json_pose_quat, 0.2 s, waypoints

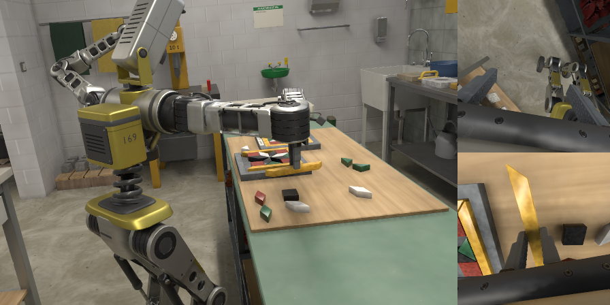R 319 -377 949, 0 0 -100, -60 -80 0, 21. L 281 339 1179, 0 0 -100, 0 -100 0, 110. Base. Camera -665 -974 1368, 71 63 -31, 64 -76 -8
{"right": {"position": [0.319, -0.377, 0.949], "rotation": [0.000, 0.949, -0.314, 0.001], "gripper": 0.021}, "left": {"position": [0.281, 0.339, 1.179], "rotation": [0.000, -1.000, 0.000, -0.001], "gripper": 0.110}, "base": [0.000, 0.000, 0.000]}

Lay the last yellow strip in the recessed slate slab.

{"right": {"position": [0.332, -0.323, 0.963], "rotation": [0.000, 0.986, -0.164, 0.001], "gripper": 0.012}, "left": {"position": [0.282, 0.339, 1.179]}}
